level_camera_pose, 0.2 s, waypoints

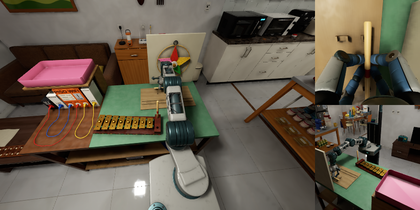R 56 687 799, -2 98 19, 64 -13 76, 20, tips 0 -19 157, 20 0 157, 0 20 158, -20 0 157. Base. Camera 725, 0 77 64, 100 0 0
R514672450498598519564487576020t500500500i500500500m500500500r500500500 B500500500

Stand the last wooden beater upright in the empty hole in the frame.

R521660429469594513562510578005t500508497i489500494m500486493r511500494
